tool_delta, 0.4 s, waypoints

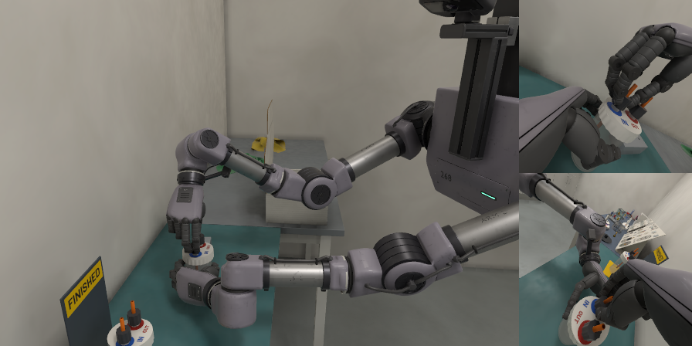R -149 452 777, 0 100 0, -5 0 -100, 15, tips 15 33 124, 22 63 126, 5 62 125, -11 40 62, -27 37 56. L -145 521 794, 1 28 96, 100 1 -1, 56, tips 15 -14 124, 24 -84 125, 5 -85 125, -14 -84 121, -34 -77 109. Base. Camera 594, 0 33 94, 100 0 0

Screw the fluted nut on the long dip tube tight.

R501502500500501596485t502517494i499490497m500492497r500501496l500501497 L496502501500500499485t507441473i499534492m499522495r497509499l500500500 B500500500
